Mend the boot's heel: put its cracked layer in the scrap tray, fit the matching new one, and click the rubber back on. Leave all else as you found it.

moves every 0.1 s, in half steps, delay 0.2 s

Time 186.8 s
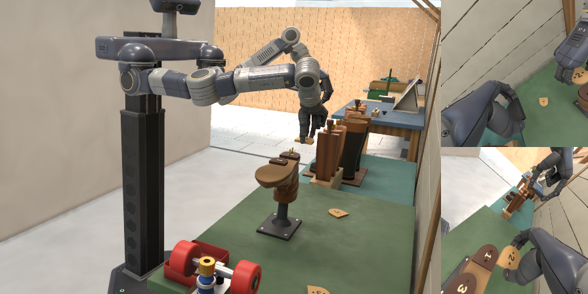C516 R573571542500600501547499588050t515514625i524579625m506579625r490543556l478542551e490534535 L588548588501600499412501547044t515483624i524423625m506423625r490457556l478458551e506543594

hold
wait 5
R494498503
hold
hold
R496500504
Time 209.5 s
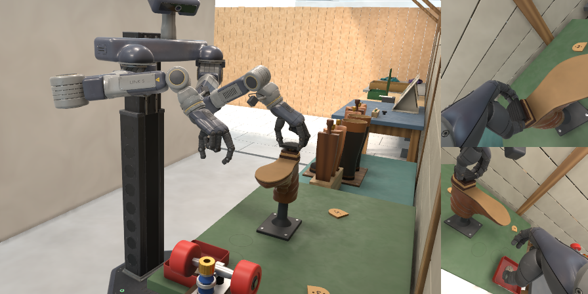C516 R501580508501600499588499452058t515510624i524583625m506584625r490540566l479539560e400538514 L562579543512598517413503548044t515483624i523424625m506424625r490457556l478458551e485564598

L498508504
L498508504
hold
L500500503
hold
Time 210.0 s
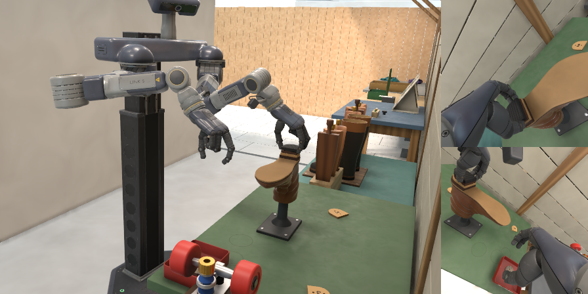C516 R501580508501600499588499452058t515510624i524583625m506584625r490540566l479539560e400538514 L562581543512598517412502548044t515483624i523424625m506424625r490457556l478458551e485565598

hold
Lt502477495i499511498m500511497
L500498503t501500500i500501500m500501500
Lt500501500i500499500m500499500
Lt500502500i500497500m500497500
Lt500502500i500496500m500496500
Lt500508499i500492500m500493500r500501502l500501501
Lt500506500i500494500m500495500r501504503l501503503
